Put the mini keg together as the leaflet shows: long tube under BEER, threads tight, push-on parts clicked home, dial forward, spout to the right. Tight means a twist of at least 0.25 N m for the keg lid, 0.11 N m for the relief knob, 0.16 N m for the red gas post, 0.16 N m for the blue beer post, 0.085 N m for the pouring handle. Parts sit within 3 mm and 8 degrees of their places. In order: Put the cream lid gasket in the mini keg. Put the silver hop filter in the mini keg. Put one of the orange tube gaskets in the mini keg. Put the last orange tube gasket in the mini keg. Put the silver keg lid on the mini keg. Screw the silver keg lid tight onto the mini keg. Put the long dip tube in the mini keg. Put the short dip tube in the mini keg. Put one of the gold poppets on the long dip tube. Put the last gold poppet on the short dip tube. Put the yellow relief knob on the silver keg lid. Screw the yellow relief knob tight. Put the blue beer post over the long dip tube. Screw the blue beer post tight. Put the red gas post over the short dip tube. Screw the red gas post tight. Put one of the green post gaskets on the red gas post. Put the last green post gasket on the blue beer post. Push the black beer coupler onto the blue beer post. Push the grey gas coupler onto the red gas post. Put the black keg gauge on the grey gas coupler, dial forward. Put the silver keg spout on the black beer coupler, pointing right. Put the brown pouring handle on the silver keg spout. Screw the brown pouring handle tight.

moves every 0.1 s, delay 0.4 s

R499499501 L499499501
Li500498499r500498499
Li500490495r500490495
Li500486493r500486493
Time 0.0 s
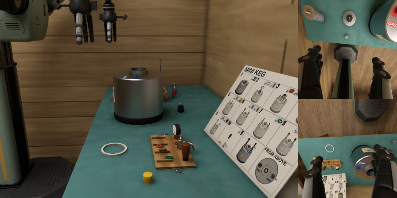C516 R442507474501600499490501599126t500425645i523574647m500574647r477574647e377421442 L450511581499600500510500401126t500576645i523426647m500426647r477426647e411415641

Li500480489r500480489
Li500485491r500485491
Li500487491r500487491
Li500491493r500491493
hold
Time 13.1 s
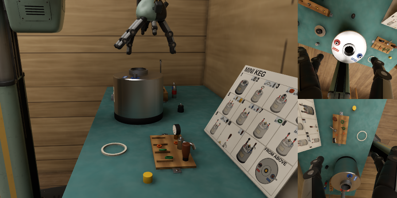C516 R501519440500600500404500472116t500432645i523603629m500565647r477603629e476428375 L499502531496600498551500414116t500568645i523399631m500435647r477399631e451407584

R473542499t500506500m500489500e512536501 L476508543495468503500t500494499m500511500
R475542492t500507500m500490497e505539496 L476508543495468502500t500493499m500511500
R477541486t500508500m500489493e497538490 L476507544495468502500t500492499m500511500
R477541482t500509500m500489488e490543483 L476507544495468501500t500492500m500512500
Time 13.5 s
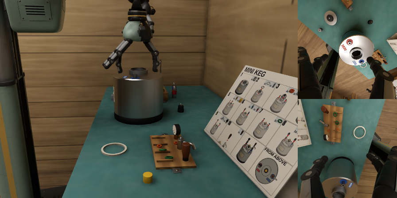C516 R489536446500600500404500472093t500441645i523603629m500552646r477603629e484434380 L489506550493599488585500448094t500559646i523399631m500448647r477399631e439414606

R478540481t500509498m500489487e483539480 L477507541495470500500t500491500m500512500
R479540480t500509495m500490491e479535480 L479507537496473500500t500491500m500512500
R480541479t500509492m500490495e477530481 L485505527497480500500t500491500m500512500
R480540479t500509490m500490499e477524485 L491503515498489500500t500491500m500507500
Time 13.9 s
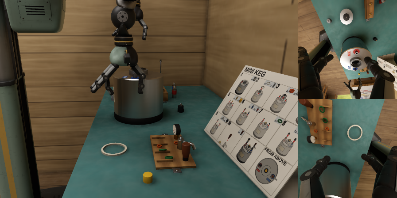C516 R479555441500600500404500472071t500449645i523603629m500538640r477603629e483452375 L479509569499598478600500495073t500551645i523399631m500460647r477399631e418425625

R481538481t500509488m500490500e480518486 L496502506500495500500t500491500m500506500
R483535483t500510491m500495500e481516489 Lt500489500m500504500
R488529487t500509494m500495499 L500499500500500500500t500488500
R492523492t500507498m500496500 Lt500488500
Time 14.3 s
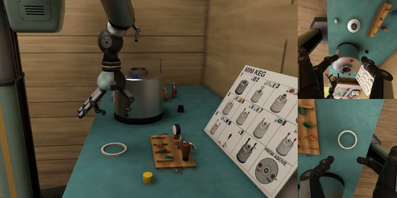C516 R470573432500600500404500472048t500460638i523603629m500525631r477603629e474465368 L472512581507596474597500526050t500542645i523399631m500474647r477399631e401433632

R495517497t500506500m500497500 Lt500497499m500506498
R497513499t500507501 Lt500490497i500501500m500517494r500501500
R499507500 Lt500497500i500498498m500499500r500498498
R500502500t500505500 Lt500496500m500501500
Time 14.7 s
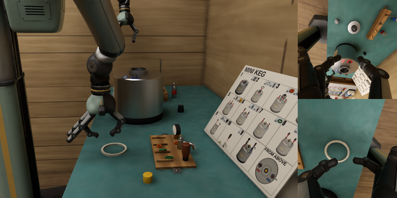C516 R465587426500600500404500472030t500471628i523603629m500519630r477603629e468471365 L472512582508596474596500527035t500530645i523399631m500477647r477399631e401434633

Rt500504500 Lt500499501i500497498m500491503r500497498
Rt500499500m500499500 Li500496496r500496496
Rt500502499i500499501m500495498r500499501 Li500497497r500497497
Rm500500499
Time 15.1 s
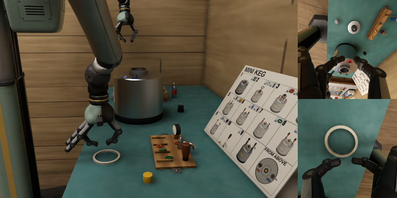C516 R465591426500600500404500472023t500477629i523603629m500517631r477603629e469472365 L473512582507596474596500527022t500524644i523401633m500485645r477401633e401434633

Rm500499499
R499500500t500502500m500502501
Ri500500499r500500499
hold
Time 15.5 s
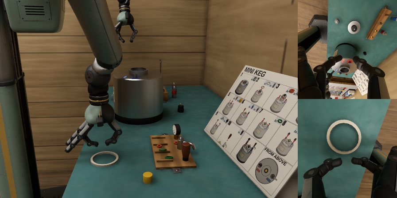C516 R465591426500600500404500472018t500479629i523602629m500515630r477602629e469472365 L473512582508596474596500527027t500524645i523398629m500479647r477398629e401434633

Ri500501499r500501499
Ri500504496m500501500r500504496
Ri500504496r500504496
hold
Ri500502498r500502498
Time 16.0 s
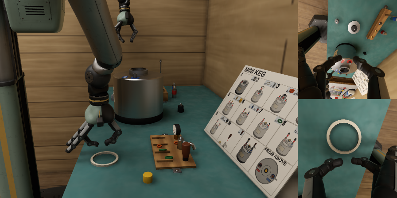C516 R465591426500600500404500472018t500481629i523599632m500516630r477599632e469472365 L473512582508596474596500527027t500524645i523398629m500478647r477398629e401434633

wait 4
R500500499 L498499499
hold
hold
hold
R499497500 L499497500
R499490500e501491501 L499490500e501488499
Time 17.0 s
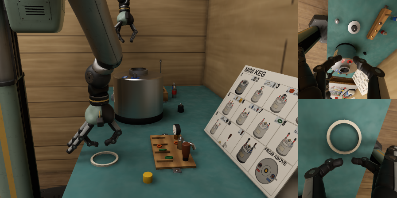C516 R465591426500600500404500472019t500481629i523599632m500517630r477599632e469472365 L472512581508596474596500527027t500524645i523398629m500478647r477398629e401434633

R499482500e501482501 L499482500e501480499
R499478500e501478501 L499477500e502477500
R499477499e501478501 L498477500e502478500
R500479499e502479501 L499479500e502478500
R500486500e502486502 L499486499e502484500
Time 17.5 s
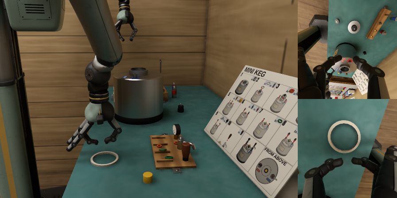C516 R465587426500600500404500472019t500481629i523599632m500517630r477599632e469468365 L472507582508596474596500527027t500524645i523398629m500478647r477398629e400429632

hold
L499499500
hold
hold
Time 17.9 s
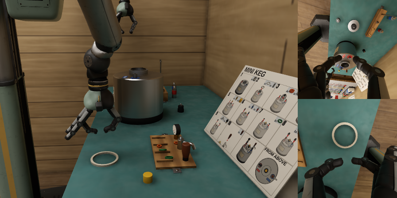C516 R465578426500600500404500472019t500481629i523599632m500517630r477599632e469459365 L472499581508596474596500527027t500524645i523398629m500478647r477398629e401420632

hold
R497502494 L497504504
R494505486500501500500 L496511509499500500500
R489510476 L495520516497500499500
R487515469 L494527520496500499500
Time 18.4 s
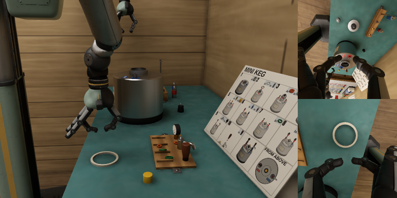C516 R465578426500600500404500472019t500481629i523599632m500517630r477599632e469459365 L472499582507596474596500527027t500524645i523398629m500478647r477398629e401420632

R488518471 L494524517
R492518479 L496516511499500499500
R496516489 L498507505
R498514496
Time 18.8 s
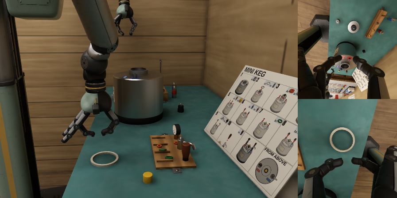C516 R461583416500600500404500473019t500481629i523599632m500517630r477599632e461458361 L471507588508595470596500527027t500524645i523398629m500478647r477398629e396426634

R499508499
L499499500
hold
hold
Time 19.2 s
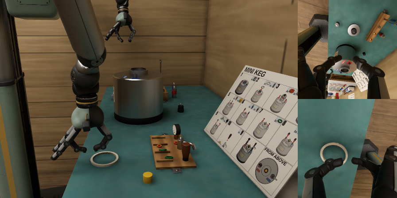C516 R459590411500600500404500473019t500481629i523599632m500517630r477599632e460459360 L470512591509595469596500527027t500524645i523398629m500478647r477398629e394429635

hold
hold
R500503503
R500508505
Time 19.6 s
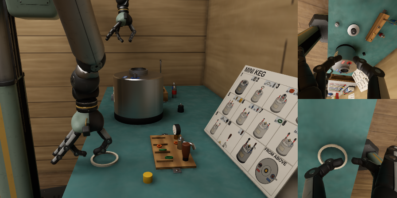C516 R459591411500600500404500473019t500481629i523599632m500517630r477599632e461460361 L470512591509595469596500527027t500524645i523398629m500478647r477398629e394429635

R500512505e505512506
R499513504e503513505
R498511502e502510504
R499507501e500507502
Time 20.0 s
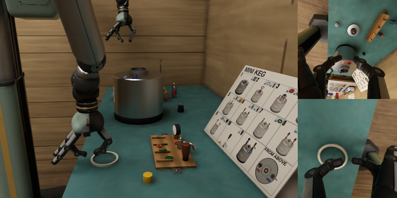C516 R459593412500600500404500473019t500481629i523599632m500517630r477599632e462461362 L470512591509595469596500527027t500524645i523398629m500478647r477398629e394429635

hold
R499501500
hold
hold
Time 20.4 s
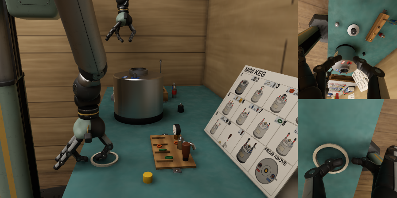C516 R459598413500600500404500473018t500481628i523599632m500517630r477599632e463466363 L470512591509595469596500527027t500524645i523398629m500478647r477398629e394429635

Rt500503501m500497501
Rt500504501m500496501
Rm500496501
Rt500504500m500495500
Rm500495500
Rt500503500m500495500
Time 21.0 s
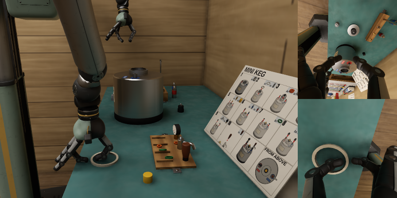C516 R459598413500600500404500473013t500484629i523599632m500515630r477599632e463466363 L470512591509595469596500527027t500524645i523398629m500478647r477398629e394429635

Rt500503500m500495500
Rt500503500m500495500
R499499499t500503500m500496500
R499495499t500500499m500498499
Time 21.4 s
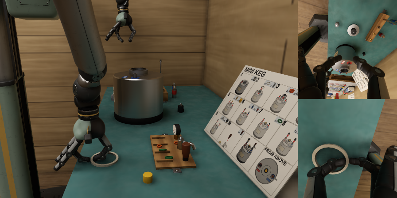C516 R459598413500600500404500473006t500487628i523599632m500510630r477599632e463466363 L470512591509595469596500527027t500524645i523398629m500478647r477398629e394429635

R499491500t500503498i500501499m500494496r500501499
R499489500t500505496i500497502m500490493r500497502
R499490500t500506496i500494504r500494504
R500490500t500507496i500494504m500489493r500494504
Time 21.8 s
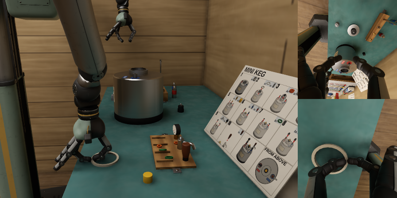C516 R459597413500600500404500473002t500488629i523599632m500507631r477599632e462465363 L470512591509595469596500527027t500524645i523398629m500478647r477398629e394429635

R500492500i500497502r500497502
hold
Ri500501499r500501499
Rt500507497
